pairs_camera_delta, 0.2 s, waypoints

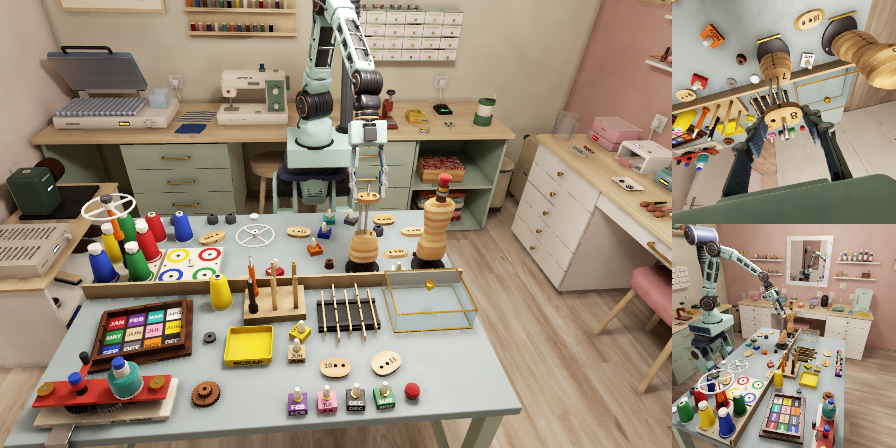R 87 -89 1103, 3 99 12, 99 -4 10, 60. Base. Camera 1683, 3 -82 -57

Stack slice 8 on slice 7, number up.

position x=-1 y=+37 z=+25 rotation rx=+0.1 ry=+0.8 rz=+0.5 grip=-9 | base forward=+0 left=+0 turn_left=+0.0
